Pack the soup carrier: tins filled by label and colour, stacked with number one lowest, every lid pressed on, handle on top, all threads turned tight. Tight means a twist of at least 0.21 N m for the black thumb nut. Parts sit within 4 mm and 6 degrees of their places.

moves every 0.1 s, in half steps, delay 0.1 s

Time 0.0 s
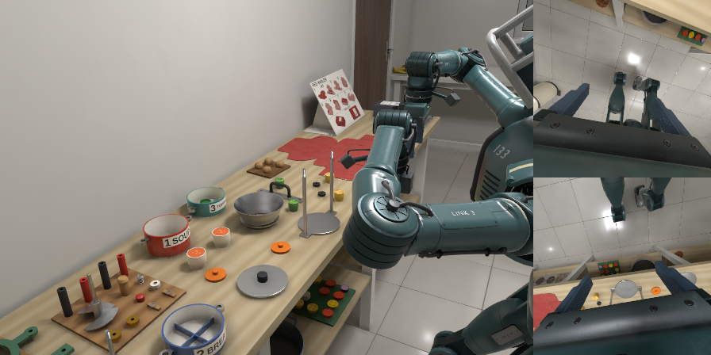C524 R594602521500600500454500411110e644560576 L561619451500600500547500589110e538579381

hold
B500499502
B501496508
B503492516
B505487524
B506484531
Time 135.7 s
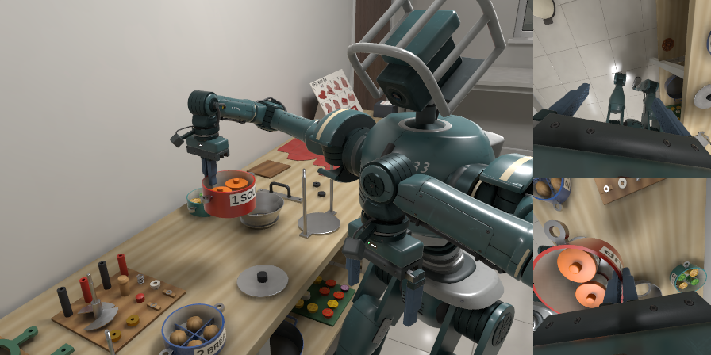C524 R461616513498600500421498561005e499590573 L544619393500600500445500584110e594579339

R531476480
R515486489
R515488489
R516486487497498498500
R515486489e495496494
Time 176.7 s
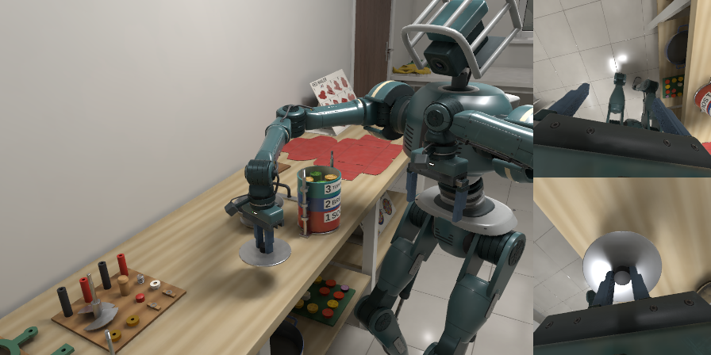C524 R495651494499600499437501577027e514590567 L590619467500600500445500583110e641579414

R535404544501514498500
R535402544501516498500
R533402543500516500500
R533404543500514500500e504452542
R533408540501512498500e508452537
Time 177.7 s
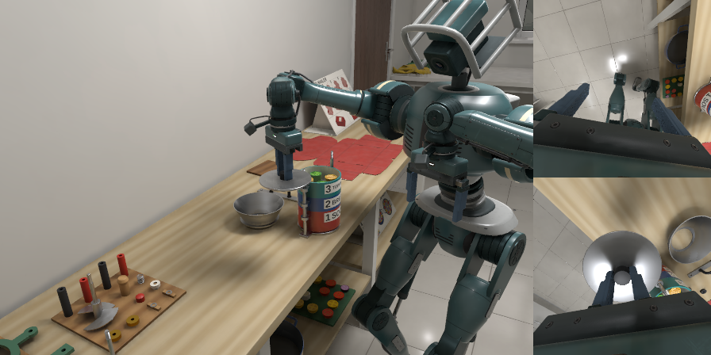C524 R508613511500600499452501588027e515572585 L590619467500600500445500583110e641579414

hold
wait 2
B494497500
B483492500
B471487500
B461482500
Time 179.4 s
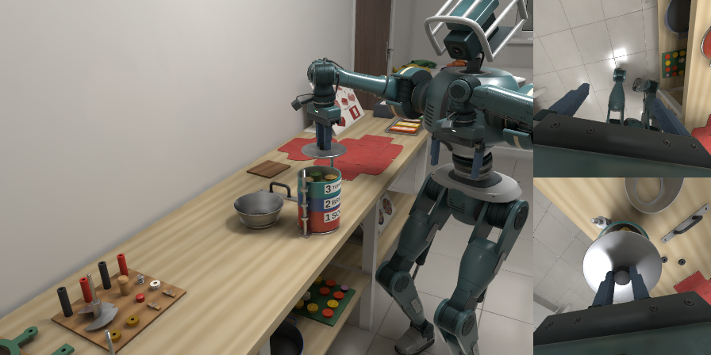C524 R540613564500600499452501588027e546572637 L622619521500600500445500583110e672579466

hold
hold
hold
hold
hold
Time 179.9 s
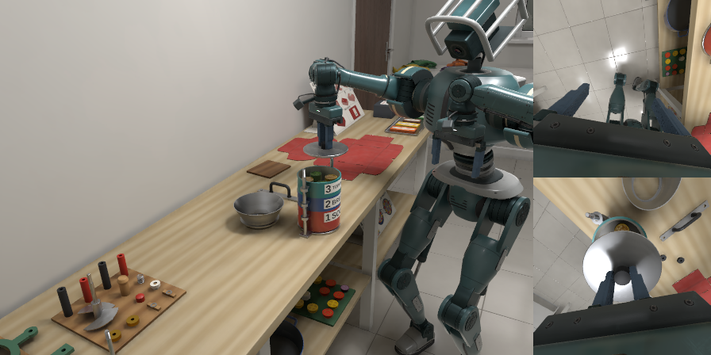C524 R541613565500600499452501588027e547572640 L623619522500600500445500583110e674579469

hold
hold
R481508489
R465522480
R470550484
R486572492
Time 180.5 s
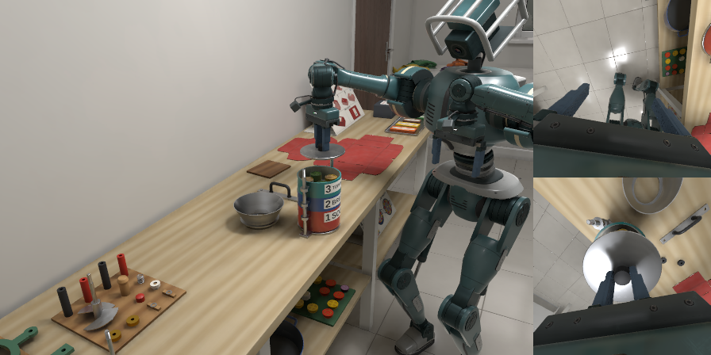C524 R537616564500600500452501588027e547573638 L623619522500600500445500583110e674579469

R496566499
R500548500
R501532498
R500526500
R500520500
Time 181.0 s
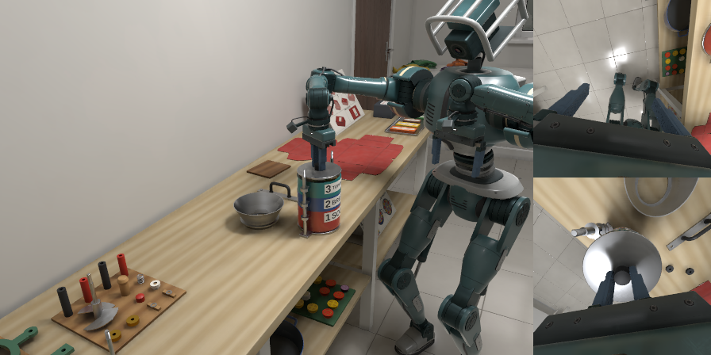C524 R535631562500600499452501588027e546580637 L623619522500600500445500583110e674579469

R500518500
R500512500
hold
hold
R500506500
R500500500501500498511
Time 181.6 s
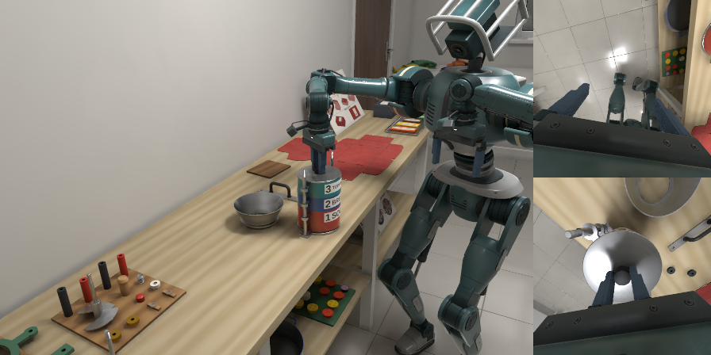C524 R535633562500600499452501588027e546581637 L623619522500600500445500583110e674579469

hold
hold
R502498501
R502494501
R500474500
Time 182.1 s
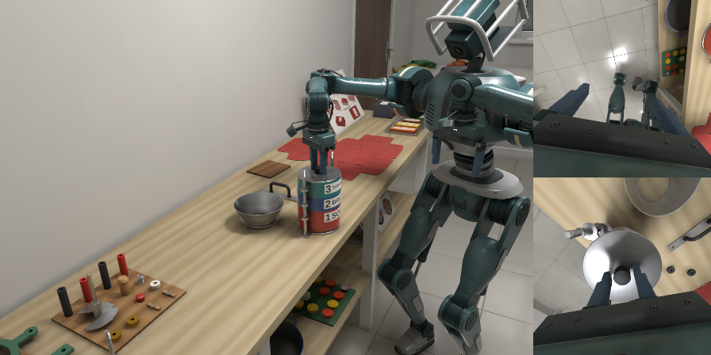C524 R535633562501600500452500588038e546581637 L623619522500600500445500583110e674579469

R498456503499502502492
R487452525499514502500
R473464552500528500500
R461496576500540500500
R453528587500546500500e506508578
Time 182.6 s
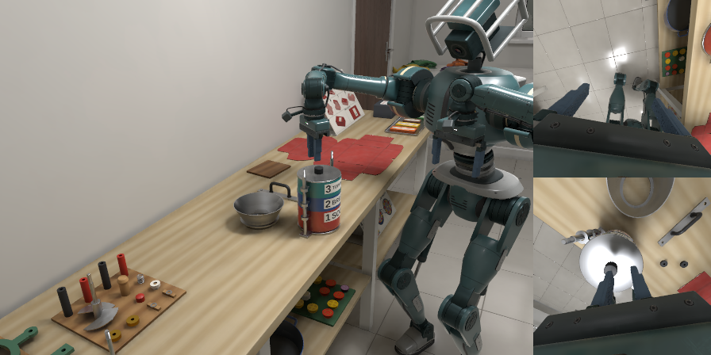C524 R532623570500600499465501594030e546577642 L623619522500600500445500583110e674579469

R450548592500550500500e507520576
R451552590500550500500e511526574
R453558587501550498500e512528562
R453562584503548500500e514526556
R452564581502546501500
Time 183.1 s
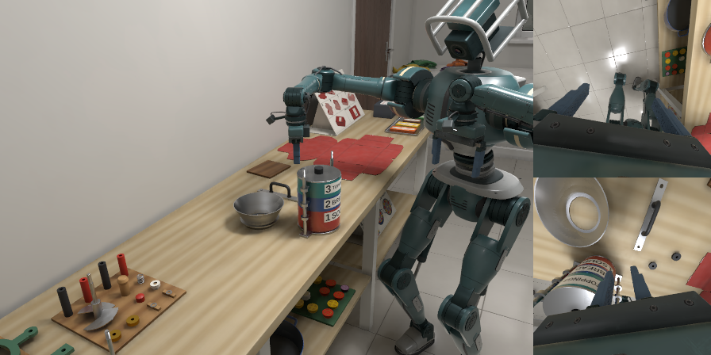C524 R518637594500600499511501599030e549583662 L623619522500600500445500583110e674579469

R453566580499544502500
R454570575500542500500
R458570570502540501500
R466558555502534501500
R477540535500522500500
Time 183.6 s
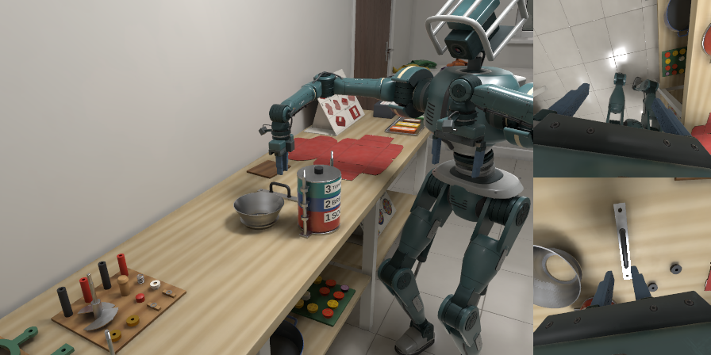C524 R506655614500600500549500587030e552590673 L623619522500600500445500583110e674578469

R489520519500512500500
hold
R500500500
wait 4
R500500497
hold
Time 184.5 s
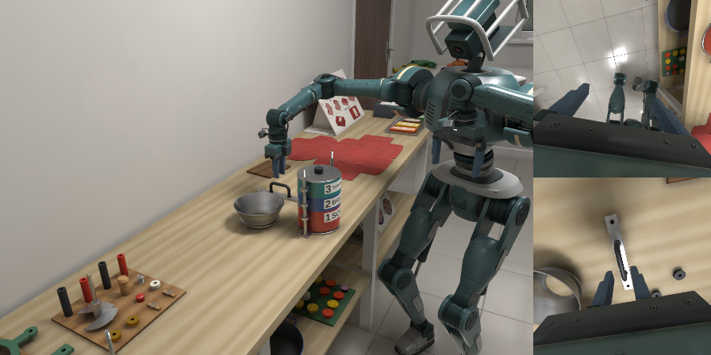C524 R504659618500600500556501583030e553592674 L623619522500600500445500583110e674578469

hold
hold
R501518498
R501534498
R501540498
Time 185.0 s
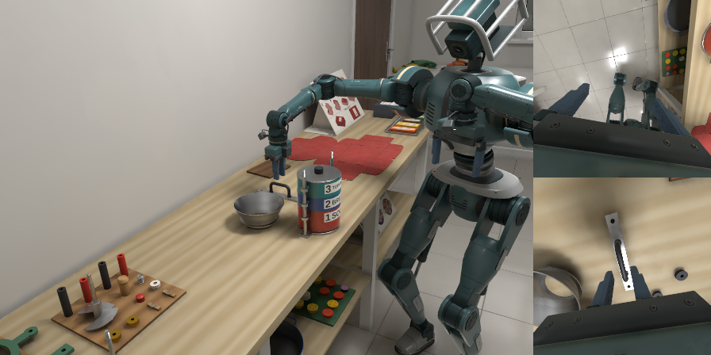C524 R504661617500600500556501583030e553592674 L623619522500600500445500583110e674578469

R498536499
R500532500
R500526500
R500514500
hold
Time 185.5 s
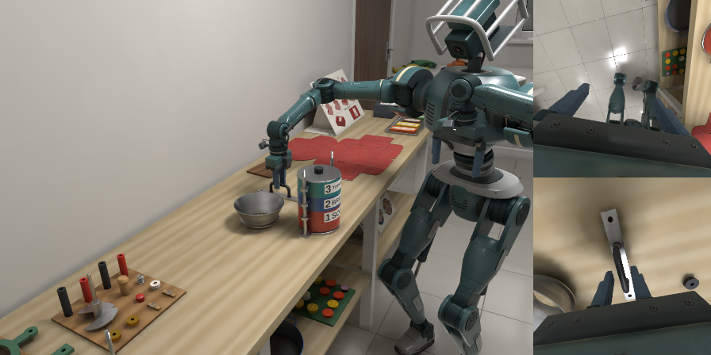C524 R504670617500600500556500583030e552595672 L623619522500600500445500583110e674578469

hold
R500500500500500500470
hold
hold
hold
hold
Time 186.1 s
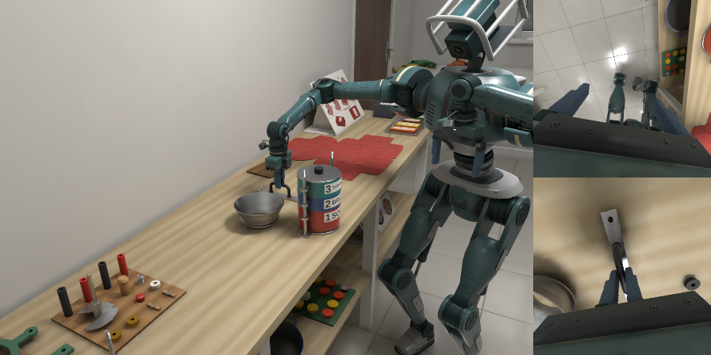C524 R504670617500600500556501583012e552595672 L623619522500600500445500583110e674578469

hold
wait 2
R500474500
R502446497500498500500
R507418483500488500500e502468504 Le500502500
R516406470500474500500
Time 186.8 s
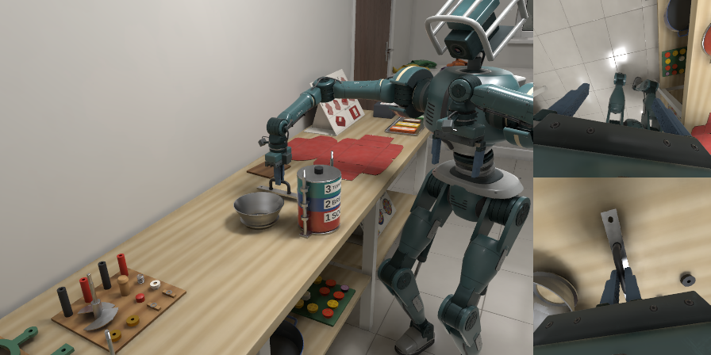C524 R505663616500600500554501584011e552592673 L623619522500600500445500583110e674579469

R526402452500460500500
R533406440500450500500
R537410433500446500500
R536410432500444500500
R536412432498444499500
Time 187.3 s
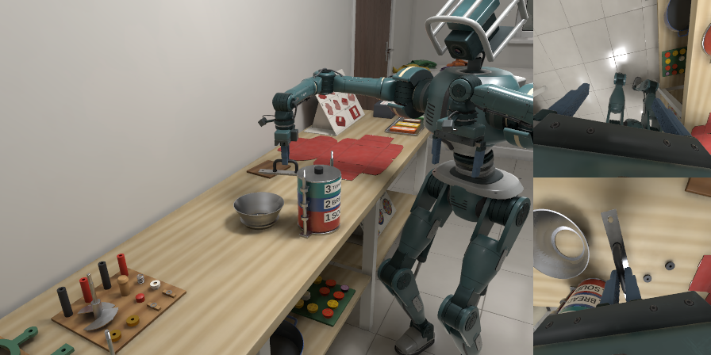C524 R511640604499600500521501598011e551586669 L623619522500600500445500583110e674579469

R536414435498444499500
R537418433500442500500e491460447
R538424432500440500500e493458441
R538434432500442500500
R540446430500450500500
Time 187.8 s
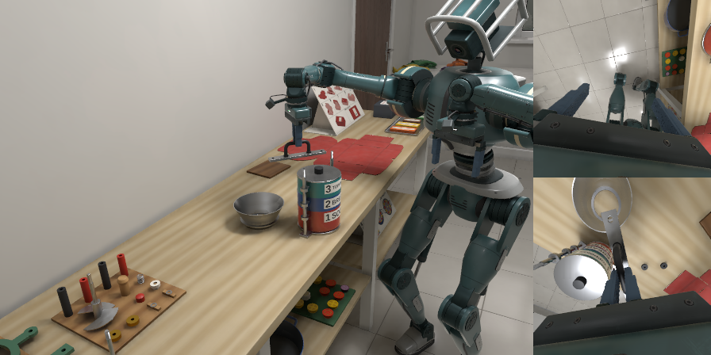C524 R522617586500600499466501594011e548576656 L623619522500600500445500583110e674579469

R545456422500480500500
R550468415500512500500
R544486428500524500500
R533500450500520500500
R516504474
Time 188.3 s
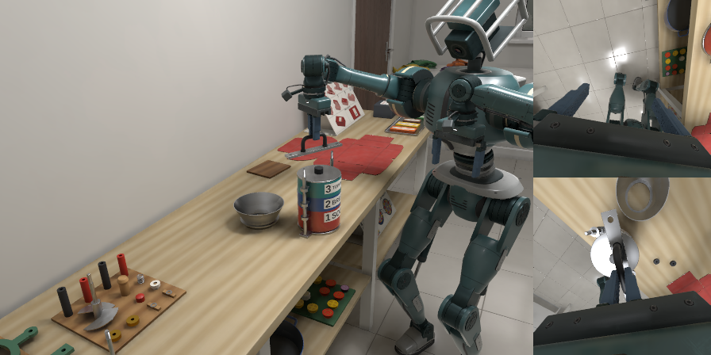C524 R534607566500600500455500589011e548570638 L623619522500600500445500583110e674579469

hold
R500500500
hold
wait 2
R499500502
hold
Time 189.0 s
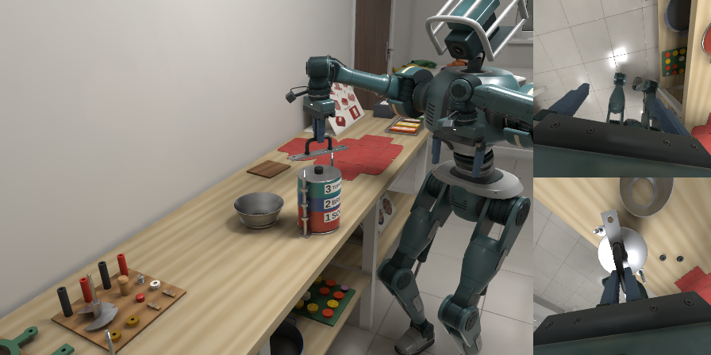C524 R536608562500600500459500591011e548569635 L623619522500600500445500583110e674579469

hold
hold
R499502502500482500500
R499506502498464499500
R502508501498454499500
R502506501500452500500
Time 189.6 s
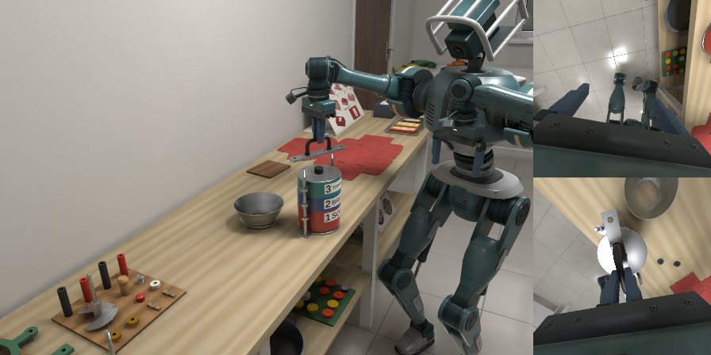C524 R536609563501600499444501583011e548571636 L623619522500600500445500583110e674579469

R500506500500452500500
R500506500500458500500
R500512500500474500500
R500514500
R500516500
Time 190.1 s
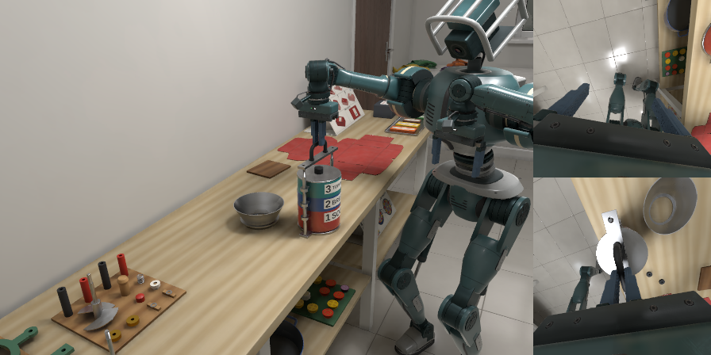C524 R536611563501600499420501560011e547573636 L623619522500600500445500583110e674579469

R500514500
hold
R500502500
hold
hold
R500512500
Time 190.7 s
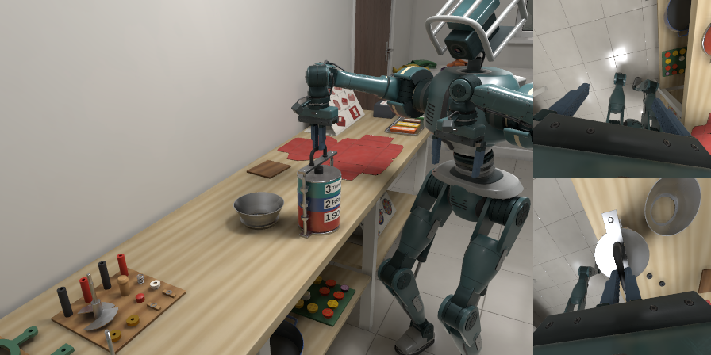C524 R536614563500600499420501559011e547574636 L623619522500600500445500583110e674579469

R500524500
R500526500e500502507
R500518500e500498503
Re499504504
R502512501500500500500
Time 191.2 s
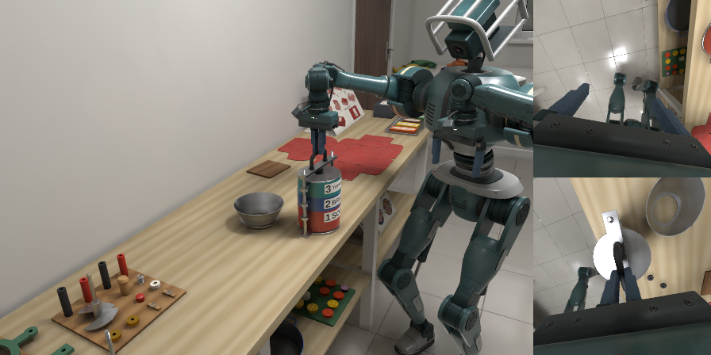C524 R536617563500600499420501559011e547574637 L623619522500600500445500583110e674579469

hold
hold
R500508500
R500504500501500498515
R500502500
hold
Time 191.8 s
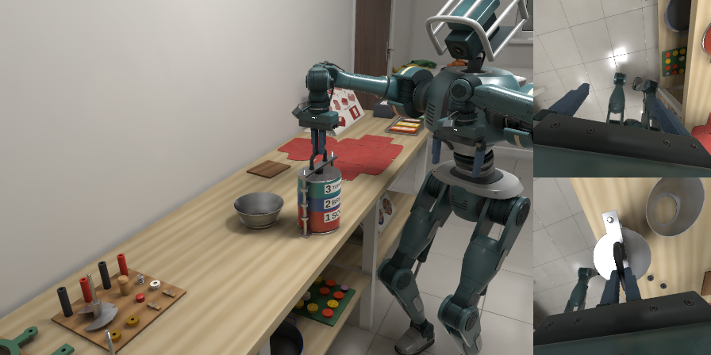C524 R536617563500600499420501559012e547575637 L623619522500600500445500583110e674579469

hold
R502494501
R500472500
R501450506499496502519
R505452531499482502500
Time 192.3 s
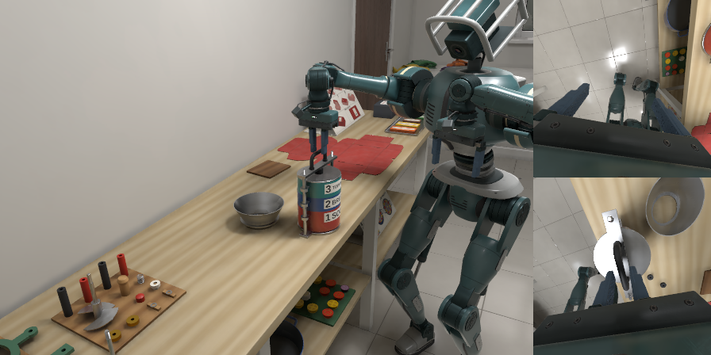C524 R536615563501600499420501559026e547574636 L623619522500600500445500583110e674579469

R512470560500468500500
R513504585500452500500
R517534598500440500500
R516550599500436500500
R515554594500438500500
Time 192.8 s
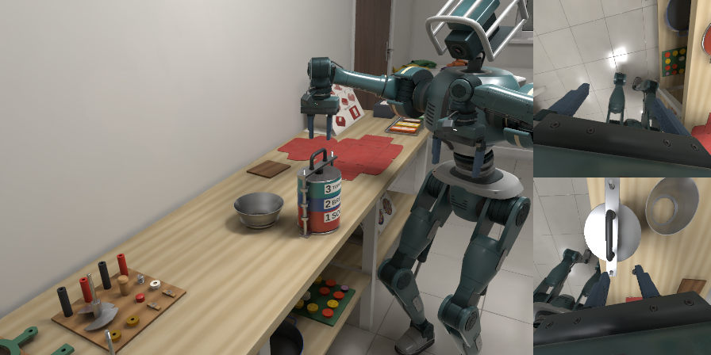C524 R539613582500600499403500523045e549577659 L623619522500600500445500583110e674579469

R514560588503444500500
R514568588503450500500
R512580584502458501500
R509590577500462500500
R506600561501464498500
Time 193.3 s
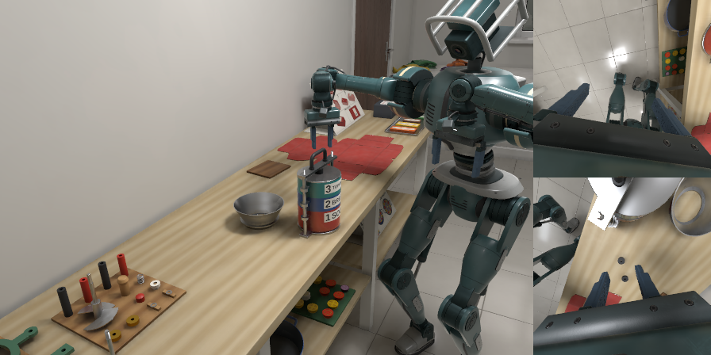C524 R542630604499600499402499480045e555586678 L623619522500600500445500583110e674579469

R502610546503462500500
R500616527502454501500e514522522
R501614516500448500500e504514508
R500592507500456500500e498514496
R499564502500470500500
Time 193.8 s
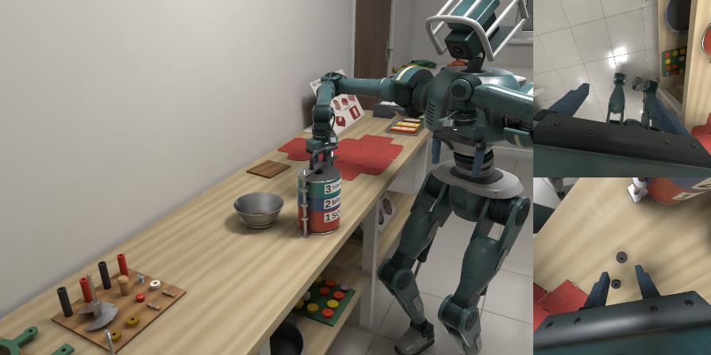C524 R543659614499600500418499443045e561593687 L623619522500600500445500583110e674579469

R500532500500484500500
R500510500
hold
hold
R501516498
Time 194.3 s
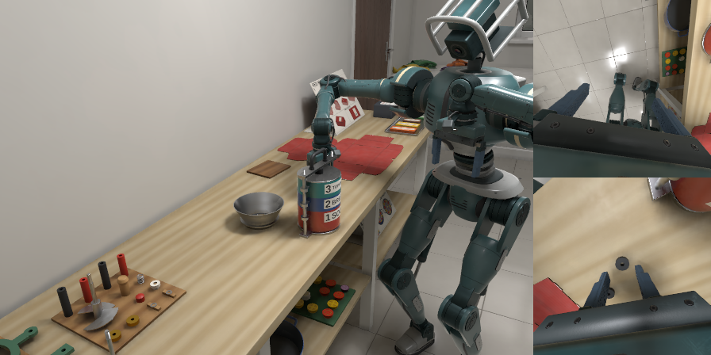C524 R543668615499600500427500432045e560595686 L623619522500600500445500583110e674579469

R501534498
R500542500
R500538500
R498530499
R500526500
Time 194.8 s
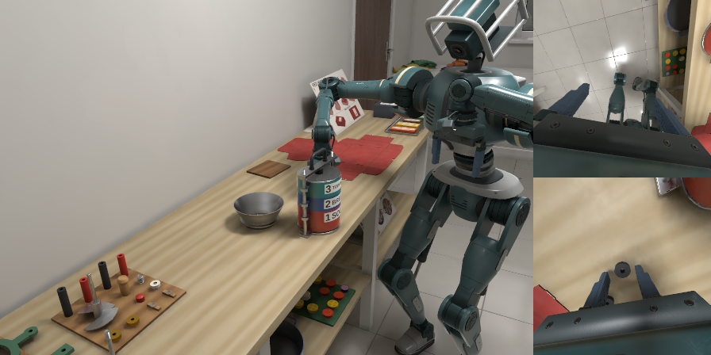C524 R543676614499600500427500432045e559598684 L623619522500600500445500583110e674579469

R500516500
hold
hold
R500500500500500500476
hold
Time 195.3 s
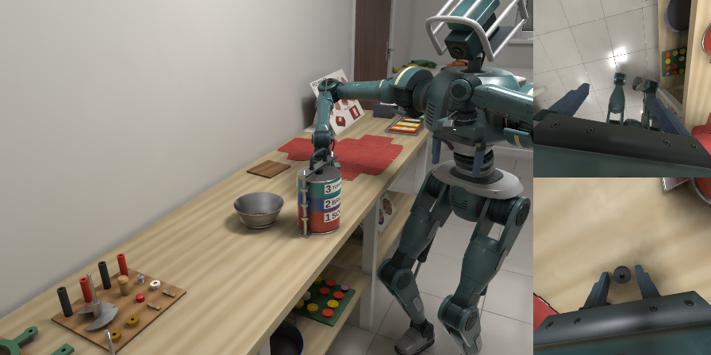C524 R542679614499600500427500432043e559599683 L623619522500600500445500583110e674579469

hold
hold
hold
hold
R500472500
R501442498
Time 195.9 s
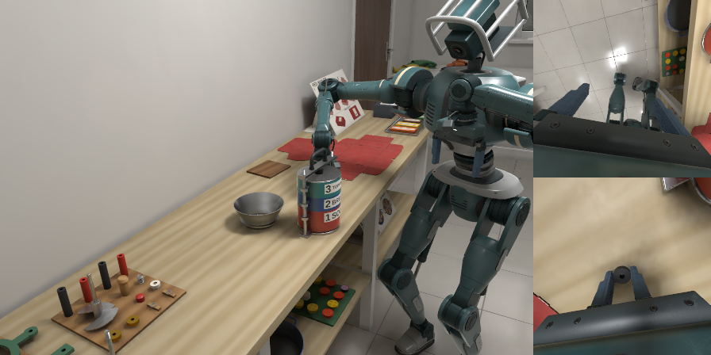C524 R542679614499600500427500432029e559599683 L623619522500600500445500583110e674579469

R500414490
R499396480500498500500
R501390464500492500500
R503394451500486500500e478470465
R503398441500484500500e470466449
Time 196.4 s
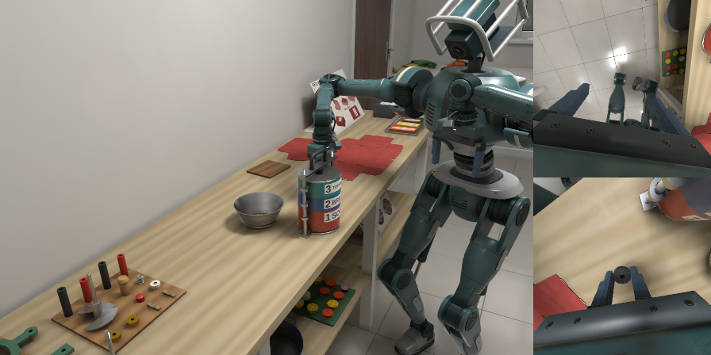C524 R543656610499600499429499430029e559594684 L623619522500600500445500583110e674579469

R501400437500486500500e468464441
R502400435501486498500e469466436
R502400435501484498500e473462434
R502400435500484500500e478456431
R502404438500486500500e485456435
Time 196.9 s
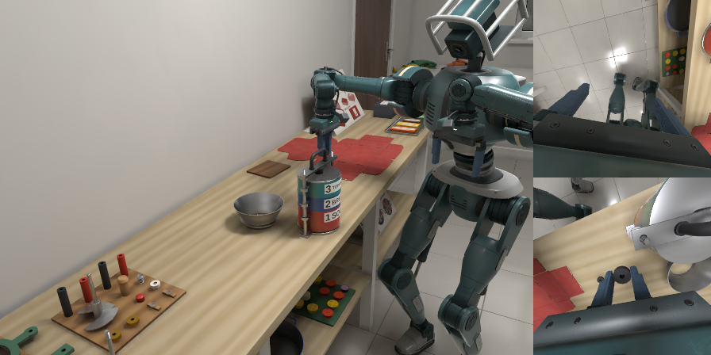C524 R544629594500600500440500420029e551584668 L623619522500600500445500583110e674578469

R503424451498488499500e491464447
R501448464498492499500
R500472483
R499492494
hold
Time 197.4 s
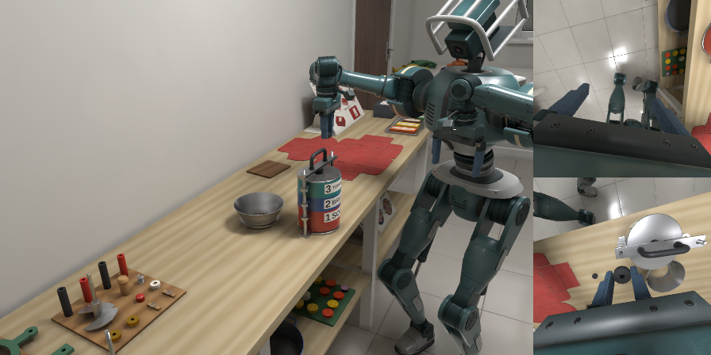C524 R544611582500600499447500415029e548576656 L623619522500600500445500583110e674578469

R500502500
hold
hold
R513510492
R526520484500500503500
R522534486
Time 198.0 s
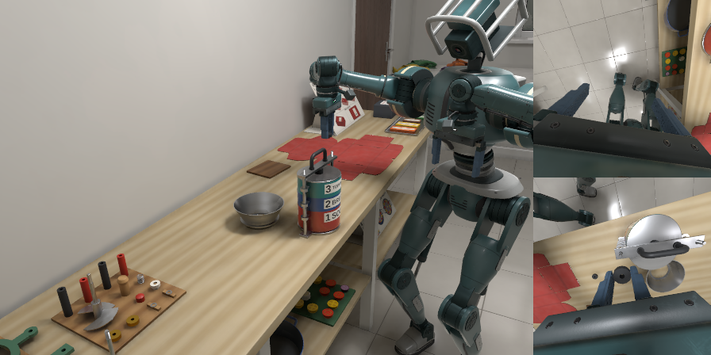C524 R545611582500600499447499415029e548576655 L623619522500600500445500583110e674579469

R509544494500496500500
R500538500500484497500
R499524502500470500500
R500512500500456500500
R501508498500448500500
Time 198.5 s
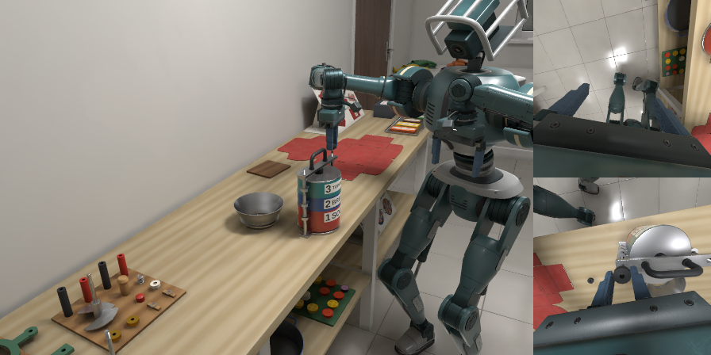C524 R548621580499600499461499408029e547580654 L623619522500600500445500583110e674579469

R500508500500444500500
R500506500500442500500e500502500
R500504500500442500500
R500504500500446500500
R500502500500466500500
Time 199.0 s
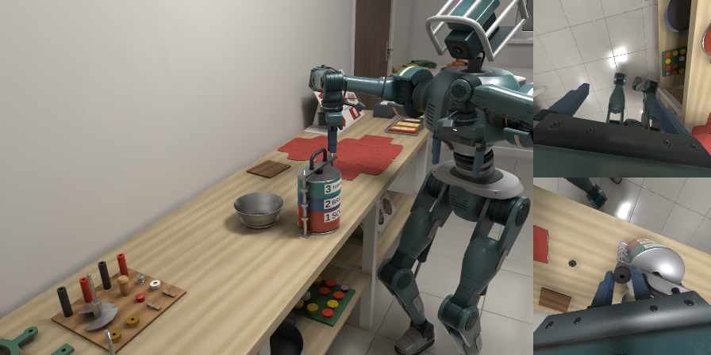C524 R548622580500600499513499401029e547581654 L623619522500600500445500583110e674579469

hold
R500500500
hold
hold
R500506500
R500512500
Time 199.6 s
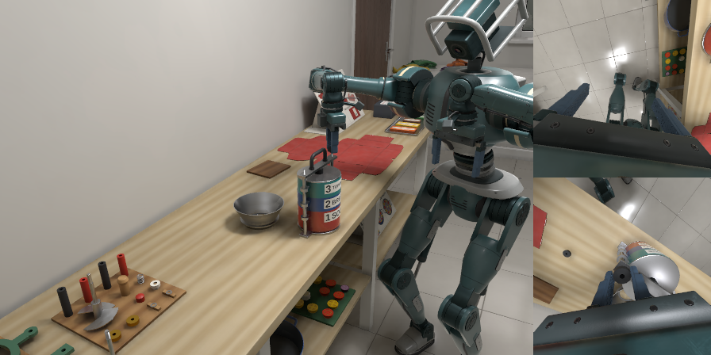C524 R548622580500600499523499403029e547582654 L623619522500600500445500583110e674579469

R502512501
R502510501500504500500
R500506500500522500500
R500502500501548498500
R500502500501578498500
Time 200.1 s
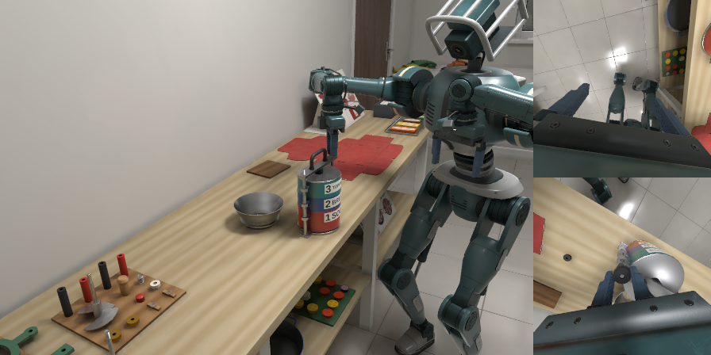C524 R548625580500600499505499400029e547583654 L623619522500600500445500583110e674579469

R500502500502602501500e502488501
R500502500502612501500
R501502498500614500500
R501502498500614500500
R501502498500616500500e502488501
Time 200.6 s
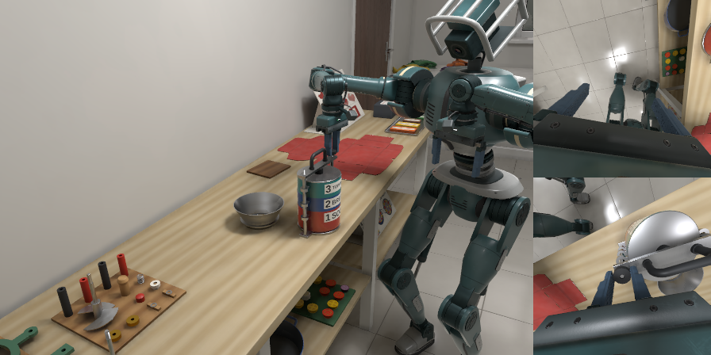C524 R548625580499600500425499433029e547581655 L623619522500600500445500583110e674579469

R500502500500616500500
R500502500500616500500
R500502500500614500500
R500502500500614500500e503488500
R500502500500616500500
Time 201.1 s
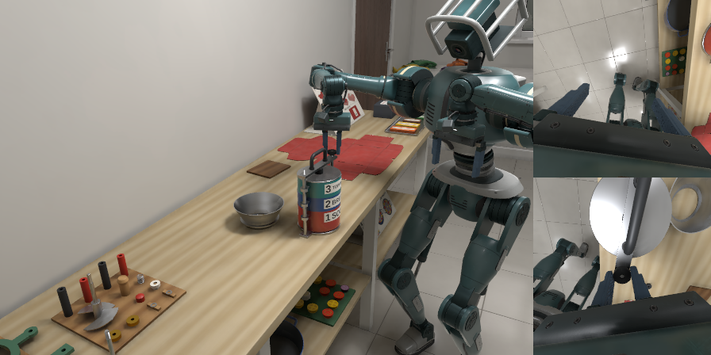C524 R548625580500600500410500543029e548578655 L623619522500600500445500583110e674579469

R500502500500616500500
R500502500500614500500
R500502500500614500500e503488500
R500502500500614500500
R500502500500616500500
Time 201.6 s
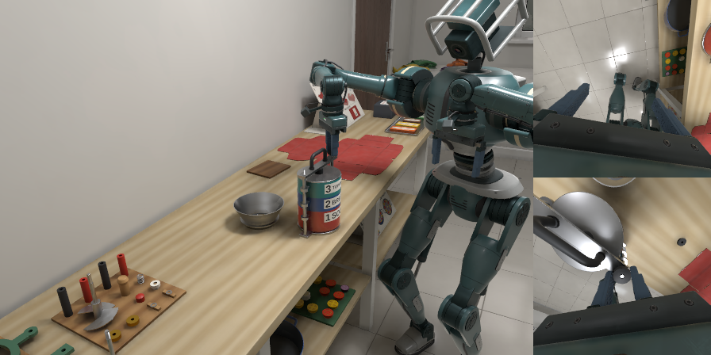C524 R548625580500600500483500598029e548576655 L623619522500600500445500583110e674579469

R500502500500616500500
R500502500500614500500
R500502500500614500500e504484501
R500502500500608500500
R500502500502568501500
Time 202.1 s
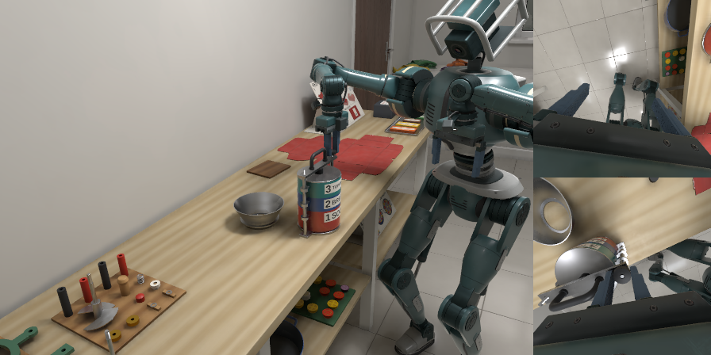C524 R548625580500600500583500556029e549572655 L623619522500600500445500583110e674579469

hold
R500502500500504500500
hold
R500502500500492500510
R500502500500450500508
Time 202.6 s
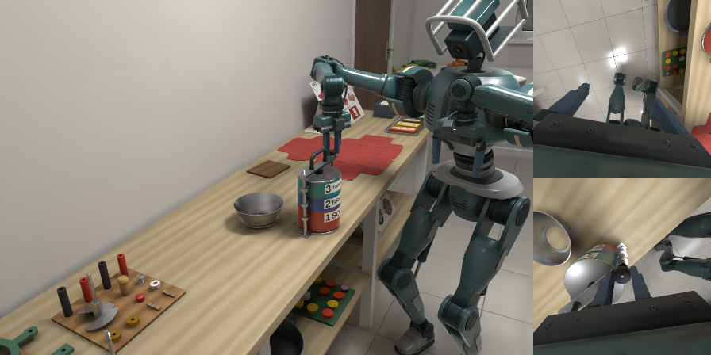C524 R548625580500600500588500547029e549572655 L623619522500600500445500583110e674579469

R500502500500406500500
R500498500500386500500
R500498500500382500500
R500498500500384500500e499506502
R500500500498384499500
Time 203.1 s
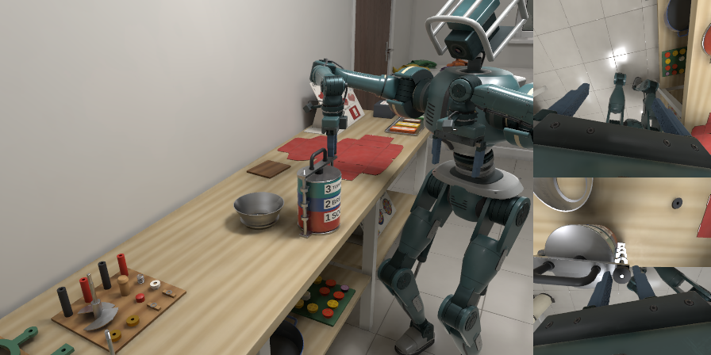C524 R548625580500600500510500600037e548575655 L623619522500600500445500583110e674579469

R500500500500382500500
R500500500500382500500
R500498500500382500500e498506499
R500498500500382500500
R500500500500382500500
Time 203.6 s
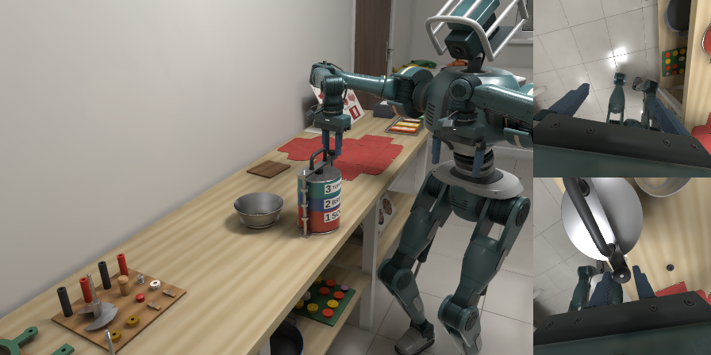C524 R548625580500600500423500564037e548577655 L623619522500600500445500583110e674579469

R500502500500382500500
R500500500500382500500e500502497
R500500500500382500500
R500500500500382500500
R500500500501382498500
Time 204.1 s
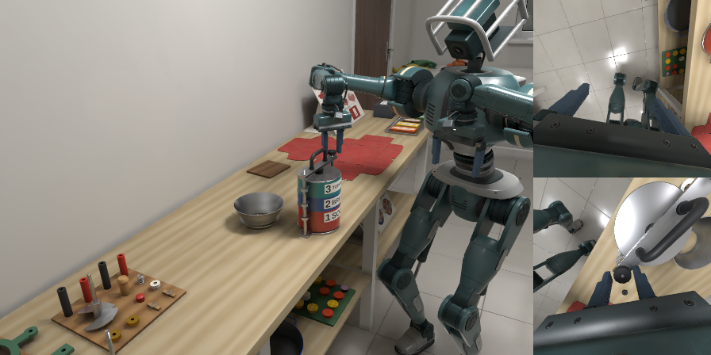C524 R548625580499600500408499460037e547579655 L623619522500600500445500583110e674579469

R500500500500382500500
R500500500500384500500
R500500500500384500500e500502500
R498500499500386500500
R500500500500408500500
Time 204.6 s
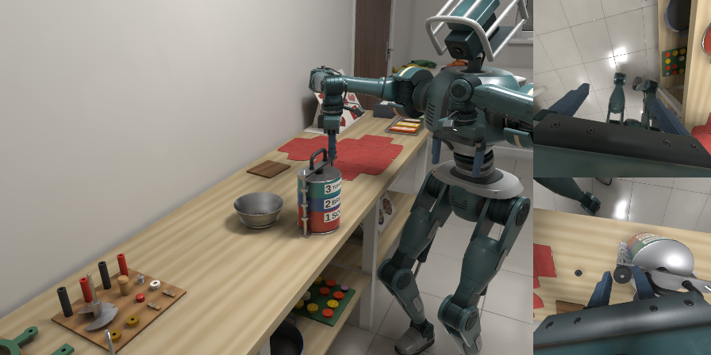C524 R548625580499600500492500400037e547582654 L623619522500600500445500583110e674579469

R500500500501438498487
R500500500501488498500
R500500500500536500500
R500500500500578500500
R500500500500606500500e502488501
